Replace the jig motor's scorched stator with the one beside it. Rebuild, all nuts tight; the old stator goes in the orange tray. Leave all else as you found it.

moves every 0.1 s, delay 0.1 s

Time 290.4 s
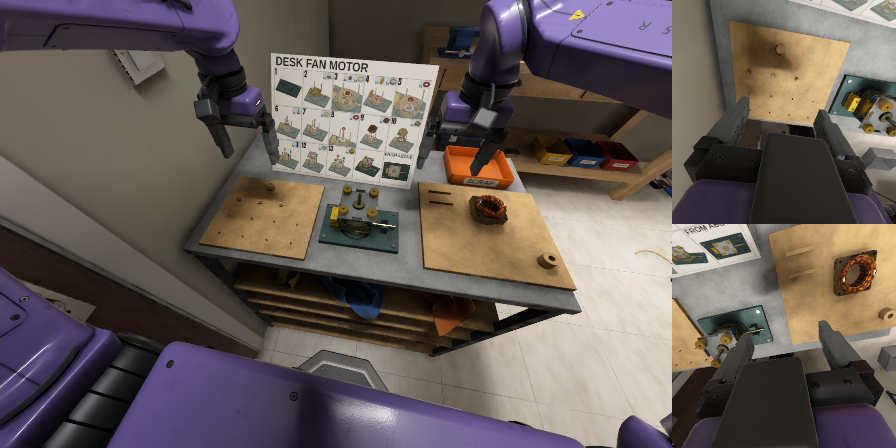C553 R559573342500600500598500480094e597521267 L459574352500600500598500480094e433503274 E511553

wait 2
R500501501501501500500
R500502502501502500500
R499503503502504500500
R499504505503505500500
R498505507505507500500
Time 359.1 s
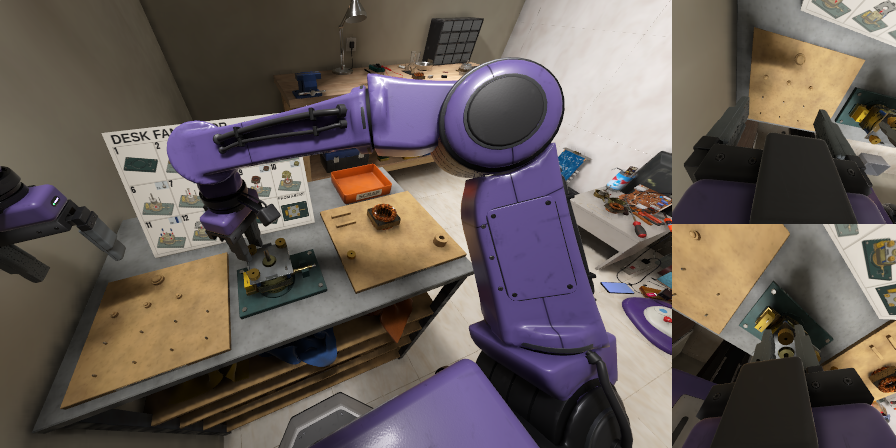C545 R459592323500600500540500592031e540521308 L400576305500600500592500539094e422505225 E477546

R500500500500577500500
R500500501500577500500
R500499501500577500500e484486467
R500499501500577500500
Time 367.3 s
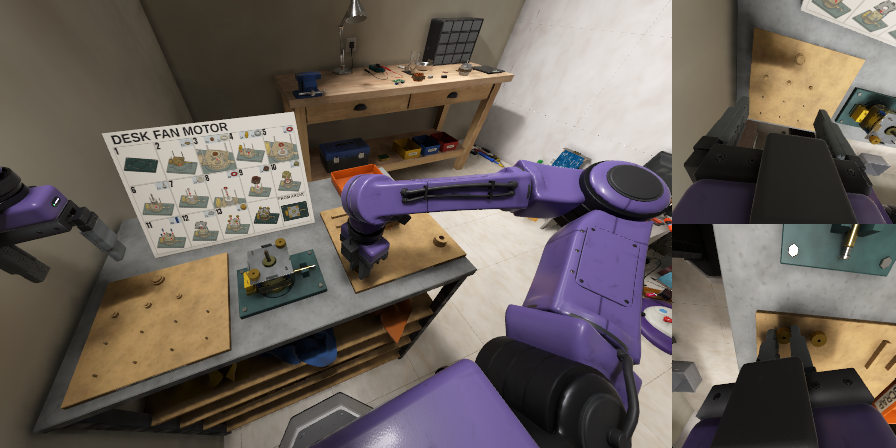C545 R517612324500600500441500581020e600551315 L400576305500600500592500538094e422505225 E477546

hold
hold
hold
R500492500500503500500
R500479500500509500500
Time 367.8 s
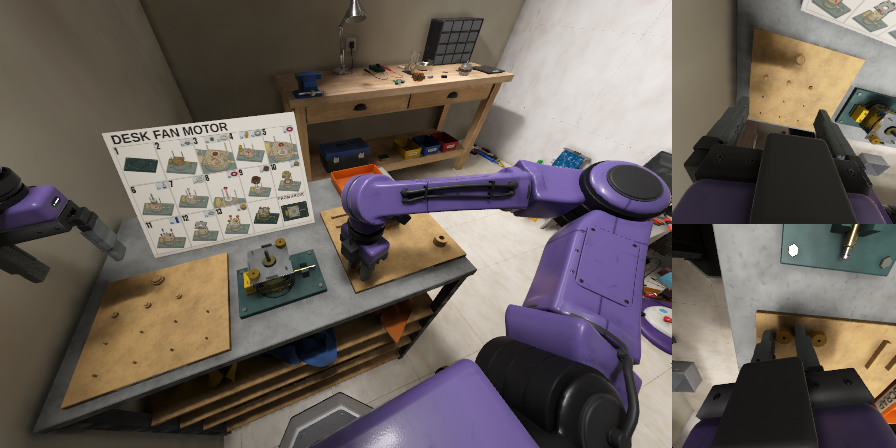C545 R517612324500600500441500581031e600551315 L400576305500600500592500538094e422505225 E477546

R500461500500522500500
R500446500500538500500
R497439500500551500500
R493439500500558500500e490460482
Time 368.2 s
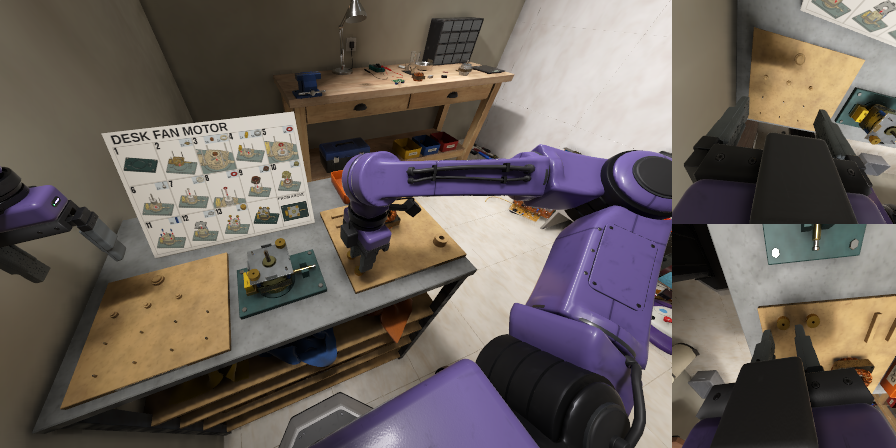C545 R517600324500600500464500593031e600546312 L400576305500600500592500538094e422505225 E477546

R486450501500563500500e483459484
R479464501500567500500e476459485
R472479503499571500500e468458486
R466489504500574500500e461458486
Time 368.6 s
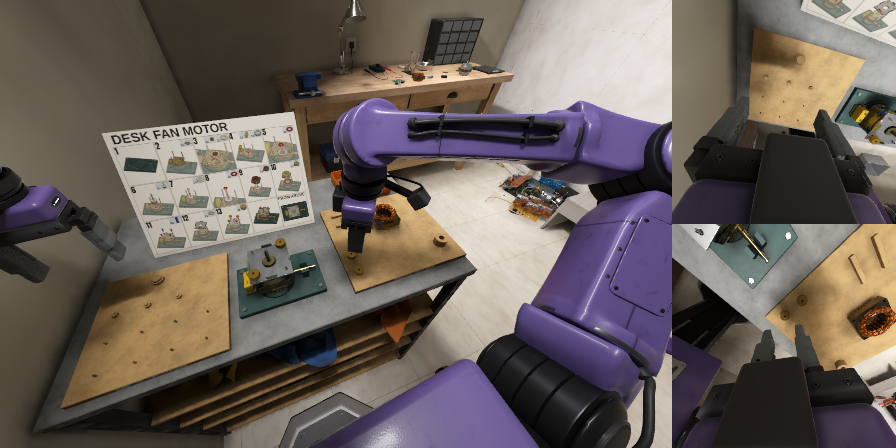C545 R513585324500600500532500595031e596533307 L400576305500600500592500538094e422505225 E477546

R461495504500575500500e455459485
R458498504500575500500e450461483
R457500504500575500500e447464480
R457500505501575501500e445468478
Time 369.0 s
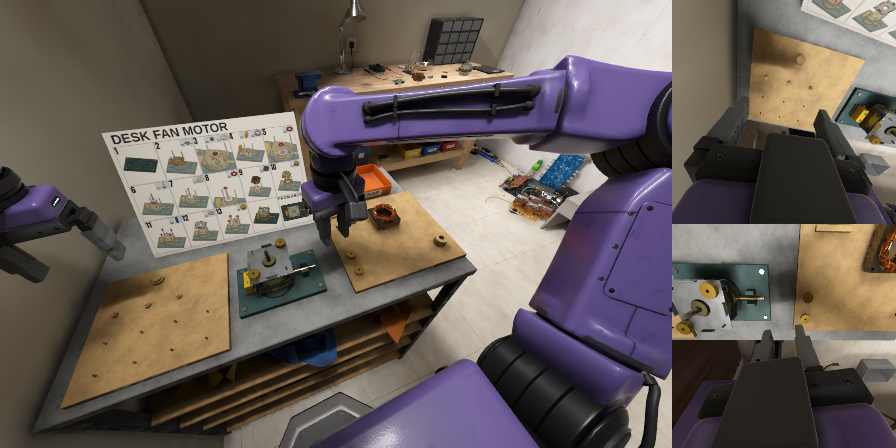C545 R501583325501600499591499542031e583520302 L400576305500600500592500538094e422505225 E477546

R457500505501576501500e443472475
R457500505501576501500e442477473
R457500505501576501500e440482472
R457501505501575500500e439488472
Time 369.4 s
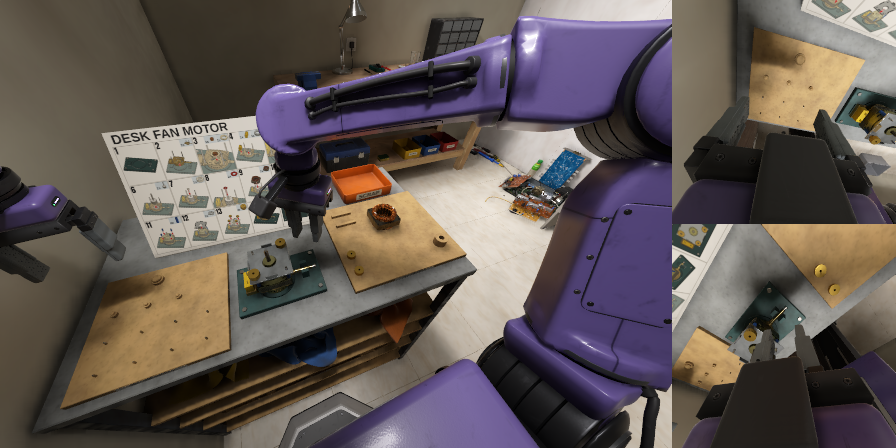C545 R488583327501600499593499462031e564510295 L400576305500600500592500538094e422505225 E477546

R460505505501572500500e443493474
R467512504501567501500e449498477
R477520503501554501500e461501483
R487526501500535501500
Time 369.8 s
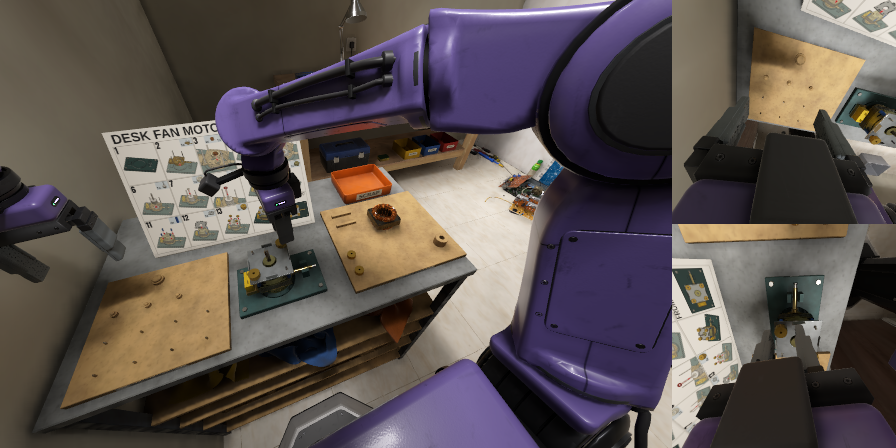C545 R476585328501600500540500408031e546507287 L400576305500600500592500539094e423505225 E477546

R495524500500518501500
R499517500
hold
R500503500
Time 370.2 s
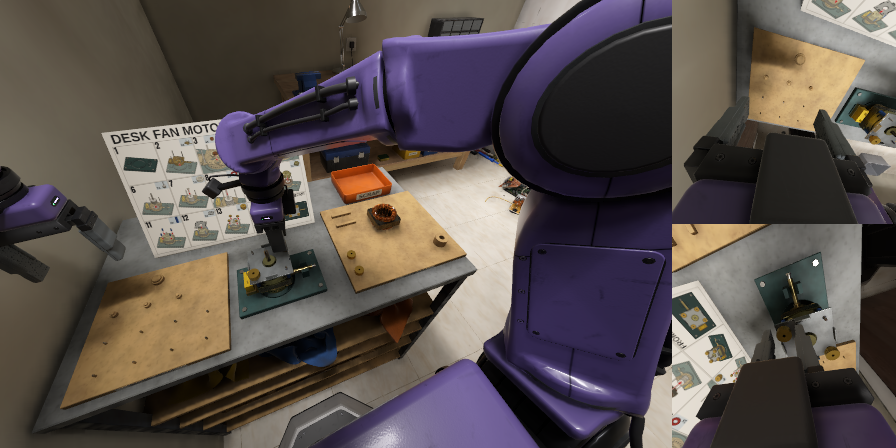C545 R473591329500600500518500402031e539508285 L400576305500600500592500538094e422505225 E477546

hold
hold
R500500500500500500469
hold
hold
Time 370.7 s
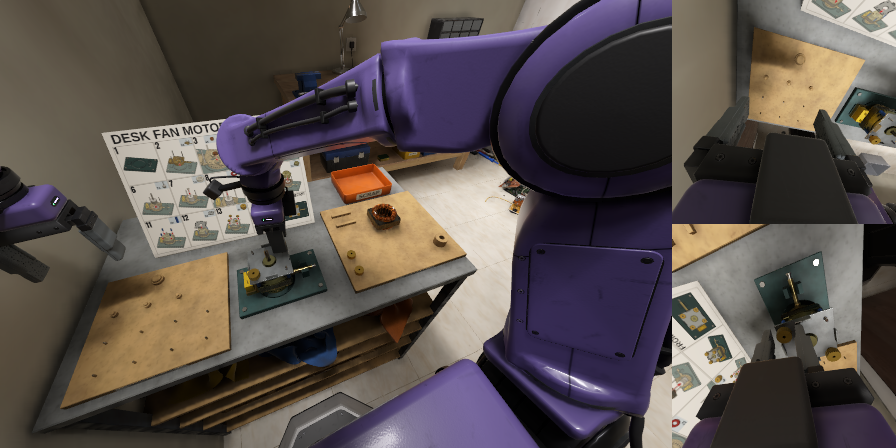C545 R473592329500600500518500402023e539508285 L400576305500600500592500538094e422505225 E477546

hold
R500500500500496500500
R500500500500476500500
R500500500500453500500
R500500500500434500500e521509531
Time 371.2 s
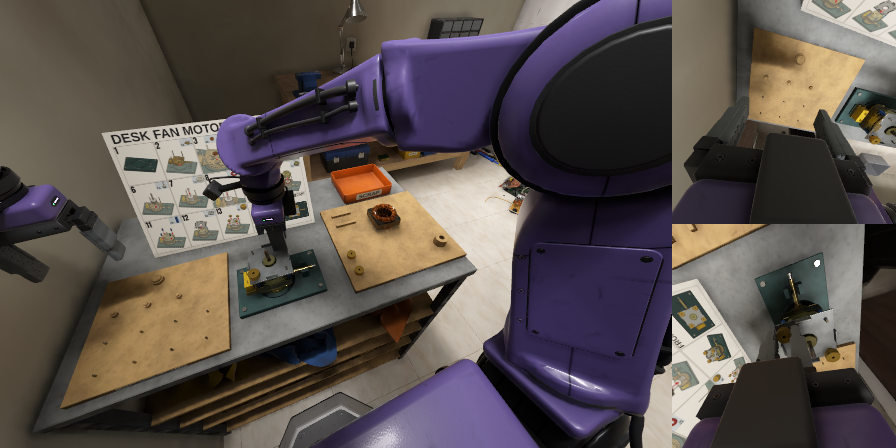C545 R473592329500600500523500403021e539508286 L400576305500600500592500538094e422505225 E477546

R500500500500425500500
R500500500500422500500e524516539
R500500500499422500500
R500500500499422500500
